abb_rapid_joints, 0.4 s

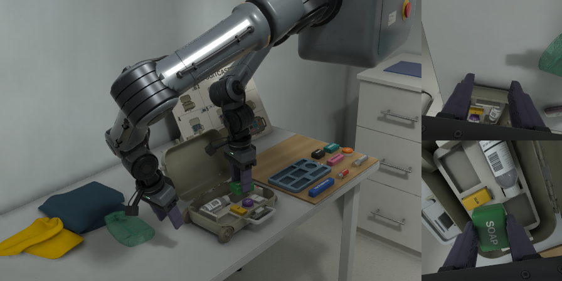R joints 61 2 -112 85 -66 -27 -71, 300 20 104, -1 -4 -100, 90 -43 1, 41. L joints 50 61 -93 95 -46 0 16, 351 289 117, -6 -37 -93, 99 -17 0, 49. Torso joints 589. Base. Camera -423 1209 877, 52 -75 -41, -83 -56 -4
T_ROB_R: MoveAbsJ [60.9,2.0,-112.3,84.9,-66.5,-26.7,-70.7], vmax, fine, tool0;
T_ROB_R: g_MoveTo 41.3;
T_ROB_L: MoveAbsJ [50.1,60.9,-93.3,94.9,-45.6,-0.2,16.2], vmax, fine, tool0;
T_ROB_L: g_MoveTo 49.3;
Set_torso [589.4];
Set_base [0.0,0.0,0.0];

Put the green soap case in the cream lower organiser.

T_ROB_R: MoveAbsJ [59.2,-11.3,-115.7,69.4,-62.2,-21.8,-87.3], vmax, fine, tool0;
T_ROB_R: g_MoveTo 34.5;
T_ROB_L: MoveAbsJ [50.1,60.8,-93.3,94.9,-45.5,-0.2,16.2], vmax, fine, tool0;
Set_base [-0.1,0.1,0.0];
